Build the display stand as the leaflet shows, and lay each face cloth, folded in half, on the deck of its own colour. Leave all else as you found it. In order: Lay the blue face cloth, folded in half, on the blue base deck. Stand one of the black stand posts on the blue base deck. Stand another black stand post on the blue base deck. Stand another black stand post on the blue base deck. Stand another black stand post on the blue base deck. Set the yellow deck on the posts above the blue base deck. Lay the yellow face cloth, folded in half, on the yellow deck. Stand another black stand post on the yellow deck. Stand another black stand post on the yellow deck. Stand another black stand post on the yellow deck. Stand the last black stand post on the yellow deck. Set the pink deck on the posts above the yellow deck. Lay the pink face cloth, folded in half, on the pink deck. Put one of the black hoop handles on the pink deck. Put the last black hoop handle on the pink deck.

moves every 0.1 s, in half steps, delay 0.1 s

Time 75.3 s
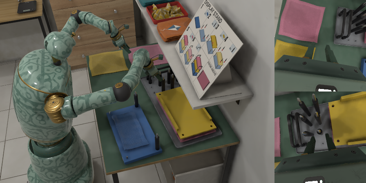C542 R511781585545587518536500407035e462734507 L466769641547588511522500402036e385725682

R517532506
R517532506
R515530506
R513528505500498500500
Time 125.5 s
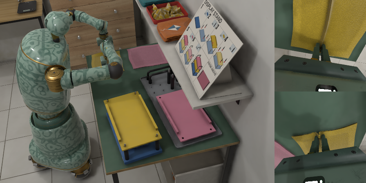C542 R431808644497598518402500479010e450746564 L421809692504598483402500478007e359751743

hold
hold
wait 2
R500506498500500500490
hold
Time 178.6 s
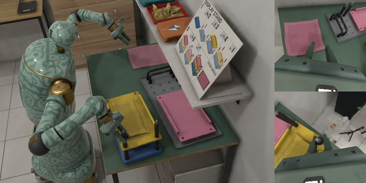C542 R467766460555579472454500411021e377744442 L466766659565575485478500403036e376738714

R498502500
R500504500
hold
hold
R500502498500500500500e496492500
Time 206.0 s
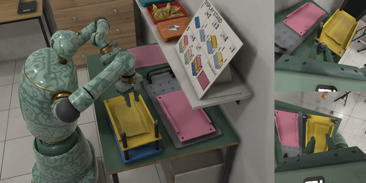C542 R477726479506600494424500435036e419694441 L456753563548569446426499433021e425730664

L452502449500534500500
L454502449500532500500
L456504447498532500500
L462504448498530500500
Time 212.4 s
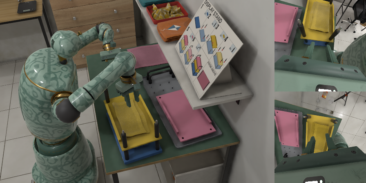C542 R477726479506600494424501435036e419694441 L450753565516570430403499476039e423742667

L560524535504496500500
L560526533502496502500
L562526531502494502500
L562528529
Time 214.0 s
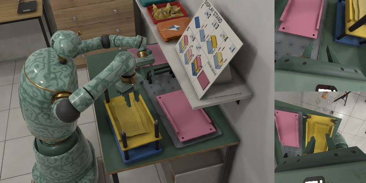C542 R477726479506600494424500435036e419694441 L496780581520573434405499470045e429759658

hold
hold
hold
B500496500
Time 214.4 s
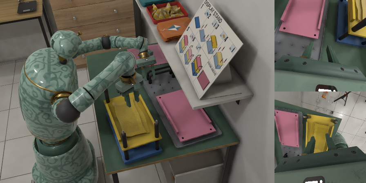C542 R477726479506600494424500435036e419694441 L497781581520573434405499470045e429760658

B500485500
B499471500
B499461500
B499458500
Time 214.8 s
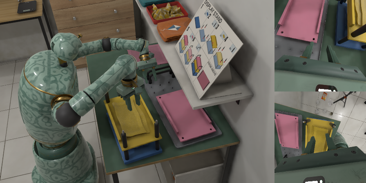C542 R479726471506600493424500435036e420694434 L499781573520573434405499470045e431760651

B499463501
B500474501
B500488500
hold
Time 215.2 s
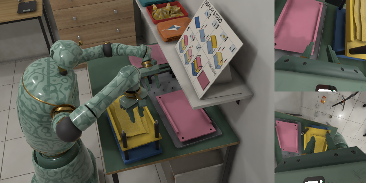C542 R481727457506600494424501435036e423694419 L502781559520573435405499470045e434760636

hold
hold
hold
hold
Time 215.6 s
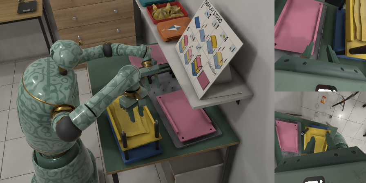C542 R481726457506600494424501435036e423694418 L502781559520573434405499470045e434760635

hold
L503502494
L508506483
L517510468
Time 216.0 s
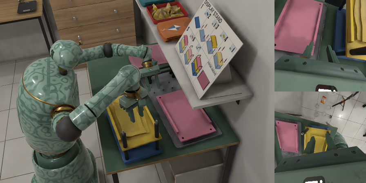C542 R481726457506600494424500435036e423694418 L502781558520573434405499470045e434760635

L521514457
L525516451
L526518449
L529518450500498498500
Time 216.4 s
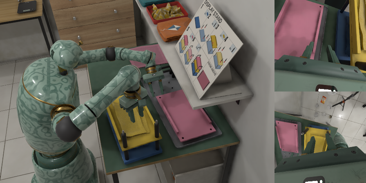C542 R481726457506600494424500435036e423694418 L508785548520573434405499470045e439761627

L527518451
L523520455
L521520457
L520518462
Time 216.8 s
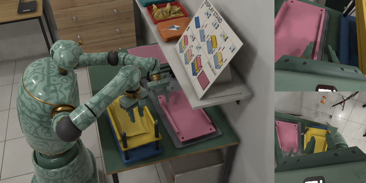C542 R481726457506600494424500435036e423694418 L513789539521573434405499469045e443762615

L516518466
L513516472
L509512477
L504506485
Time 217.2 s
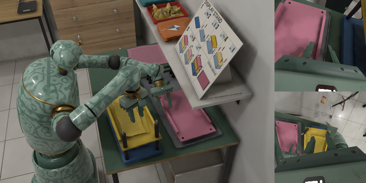C542 R481726457506600494424500435036e423694418 L517794530521572434405500469045e446763606

L503504492
hold
hold
hold
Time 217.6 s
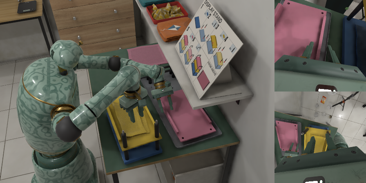C542 R481726457506600494424500435036e423694418 L518795529521573434405500469045e446763604

L500502498500500500497
L501506494500500500495
L501508490
L502512486500498500497
L502514486
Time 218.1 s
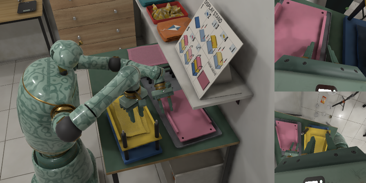C542 R481726457506600494424500435036e423694418 L519796528521573434405500469040e446764602

L503514488500500500497
L503512490
L503510490
L501506492
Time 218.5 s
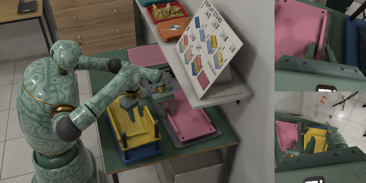C542 R481726457506600494424500435036e423694418 L519800525521573434405499469034e447765599

L502502496
L500500498
hold
hold
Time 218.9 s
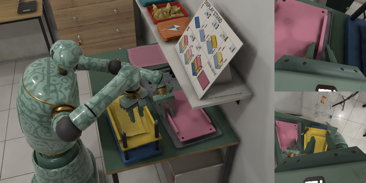C542 R481726457506600494424500435036e423694418 L520801523521573435405500469034e447765597

hold
L498498500500500500483
hold
hold
hold
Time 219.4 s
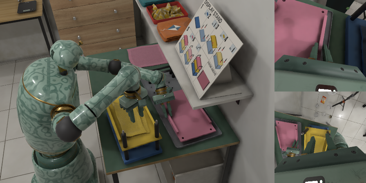C542 R481726457506600494424500435036e423694418 L520801524521573435405500469017e447765597

L500498500500500500483
hold
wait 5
L498494500
L498488500
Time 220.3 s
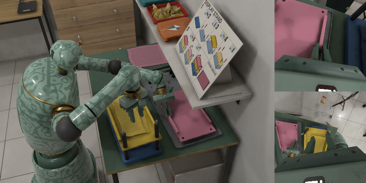C542 R481726457506600494424500435036e423694418 L520801523521573435405500469012e447765597

L498484500500500498500
L498480498
L496480498502500496500
L492478499502500496500
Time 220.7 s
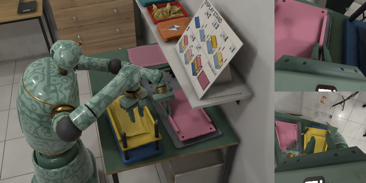C542 R481726457506600494424500435036e423694418 L520799523521572434405499468012e447764598

L490478499
L490480499500500496500
L492482499
L494486499
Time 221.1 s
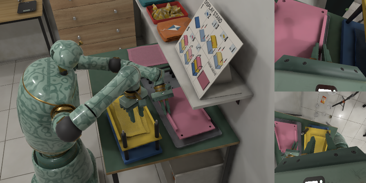C542 R481726457506600494424500435036e423694418 L518795523522573435405500468012e447763600

L496490498502502496500
hold
hold
hold
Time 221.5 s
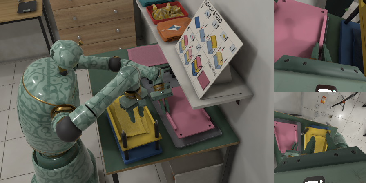C542 R481726457506600494424500435036e423694418 L517793523522573435405501469012e447763601

L496492498
L494486497
L491478495
L489472493e503482510
L485466492
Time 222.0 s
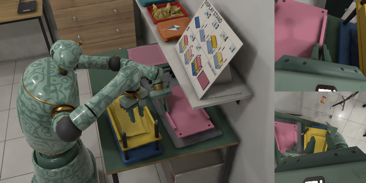C542 R481726457506600494424500435036e423694418 L516792522522573435405501469012e447762601

L483460490
L483456488
L482454486
L482454486
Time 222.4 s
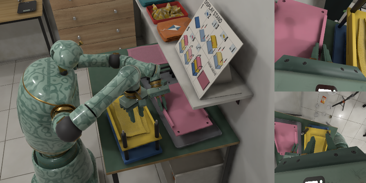C542 R481726457506600494424500435036e423694418 L513783520522573435405501469012e448757603

L485452488500500496500
L487452489
L487450489
L487448489
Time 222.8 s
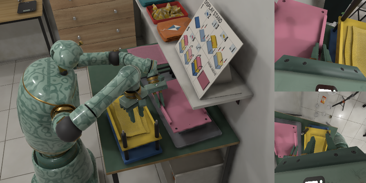C542 R481726457506600494424500435036e423694418 L510775517523572435405501468012e448752603

L487446491
L489446493
L489446495
L492446497
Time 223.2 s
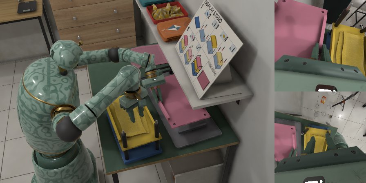C542 R481726457506600494424500435036e423694418 L507762515523572435405501469012e449745602

L492446497
L492448497
L489448495
L483452494
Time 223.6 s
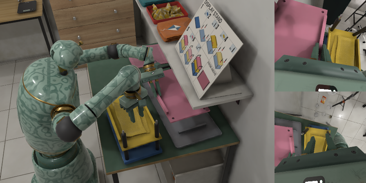C542 R481727457506600494424500435036e423694418 L506753514522572435405501469012e449738600

L477460495
L467470492
L458478489
L454486485
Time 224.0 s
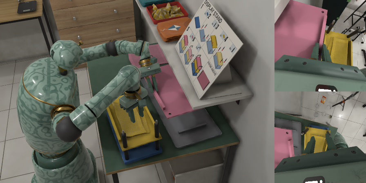C542 R481727457506600494424500435036e423694418 L501743512523572435405501468012e448733601

L450492484500500498500e496486515
L446494484
L446494486
L448496486502500498500
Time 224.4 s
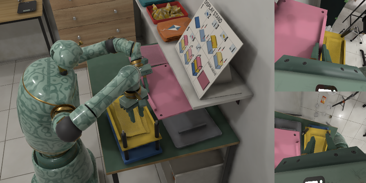C542 R481726457506600494424500435036e423694418 L490741509523572435405501468012e447730604

L446498484
L446496482
L446496484500500496500
L448498486
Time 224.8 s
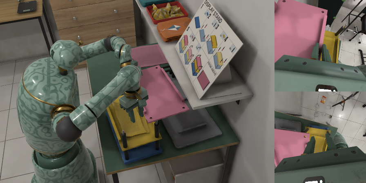C542 R481727457506600494424500435036e423694418 L478741505523573435406501467012e446728605

L450500486
L452500485
L454502485
L454502487
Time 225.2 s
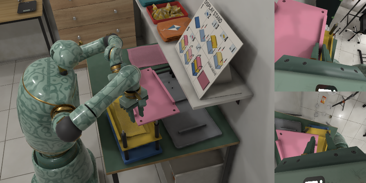C542 R481727457506600494424500435036e423694418 L467742502524572435406501467012e446725605

L456502487502500498500
L458502487
L458502487
L465500490
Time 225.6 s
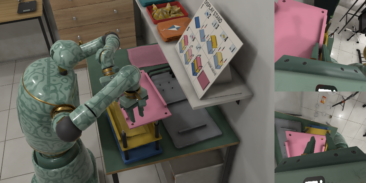C542 R481726457506600494424500435036e423694418 L457743499524573436406501466012e445722604

L471500493
L475500495
L479500494
L487498495
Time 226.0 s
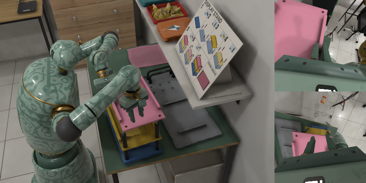C542 R481726457506600494424500435036e423694418 L451744497524573435406501467012e445719602

L492498497
hold
hold
hold
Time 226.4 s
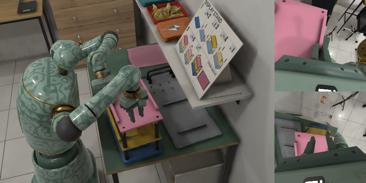C542 R481726457506600494424500435036e423694418 L449744496524573435406501467012e444719601

L498498502
L496502502
L494504503500502498500
L494506503
L496504500
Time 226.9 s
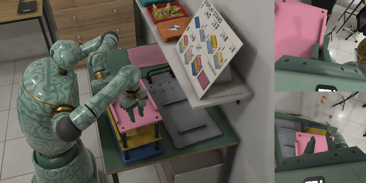C542 R481726457506600494424500435036e423694418 L448745496523572435405501468012e445719602

L496500500
hold
hold
hold
L500500500502500498500
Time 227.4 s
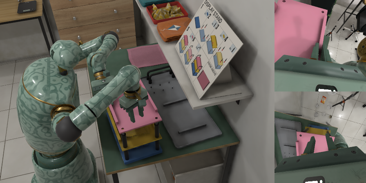C542 R481726457506600494424500435036e423694418 L448746496523572435405501468012e445720602

L500502500
L498502500
L498504500502502498500
L498504500
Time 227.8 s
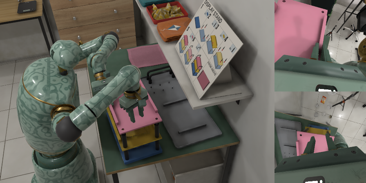C542 R481726457506600494424500435036e423694418 L448747496523573435405501468012e445720602

L498504502
L498504502
L500504500
L500504500
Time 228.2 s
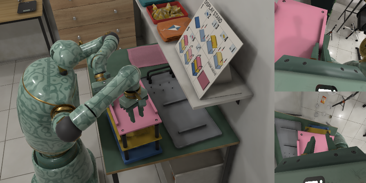C542 R481726457506600494424500435036e423694418 L448748496522573436405501469012e445721602

hold
hold
L498498500
L498498500
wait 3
L498500500
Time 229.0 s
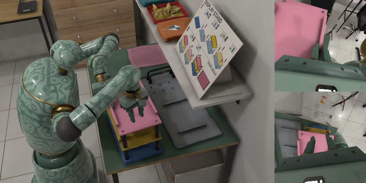C542 R481726457506600494424500435036e423694418 L448749496522573436405501469012e445722602

L498502500500500498500
L498504502
L500504502
L500504500
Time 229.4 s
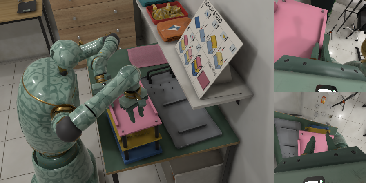C542 R481726457506600494424500435036e423694418 L448750496522573435405501469012e446722602

L498504500
hold
hold
hold
L500500500
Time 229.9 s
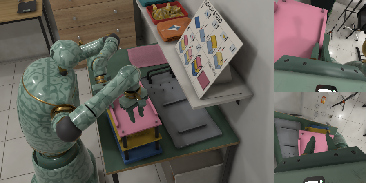C542 R481726457506600494424500435036e423694418 L448752496522573435405501469012e446723602

L500502500
L498502500
L498502500
L498502500
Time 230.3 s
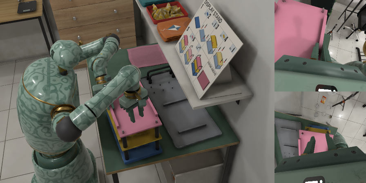C542 R481726457506600494424500435036e423694418 L448752496522573435405501468012e446724602

L498502502
hold
hold
hold
L498498500
